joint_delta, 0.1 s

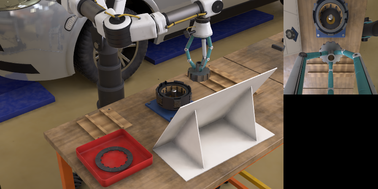R joints 82 15 -77 83 -100 100 105, 513 67 139, 0 0 -100, -79 61 0, 23, tips 0 -18 198, 17 10 199, -14 8 199. Torso joints 401. Base. Camera 1372 -1108 906, -61 59 -53, 71 71 -3

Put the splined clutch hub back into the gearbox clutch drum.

R502581514568519514488485t500517494i475484488m524489490 B500500500
